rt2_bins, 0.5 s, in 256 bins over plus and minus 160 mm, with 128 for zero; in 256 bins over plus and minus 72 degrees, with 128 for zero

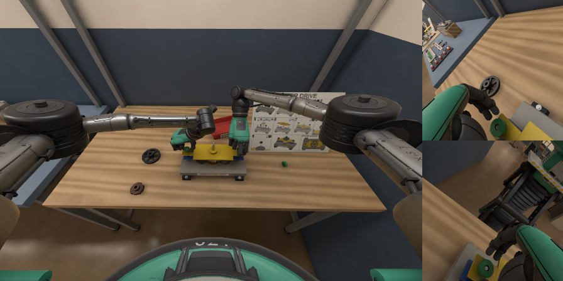R 462 -122 136, -1 1 -100, -100 3 1, 35, tips 15 22 125, 24 72 125, 6 72 125, -10 40 66, -22 39 59. L 465 107 134, 0 0 -100, -38 -92 0, 35, tips 15 -22 124, 24 -72 125, 7 -72 125, -10 -40 66, -22 -39 59. Base. Head 0 47. Camera 90 1 605, 66 0 -75, 0 -100 0

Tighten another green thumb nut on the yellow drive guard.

0 128 128 124 128 128 129 178 128 133 128 128 124 128 128 123 128 128 128 128 128 128 128 128 128 124 128 128 130 174 128 125 128 128 131 128 128 131 128 128 128 128 128 128 128 128 128 128 128 128
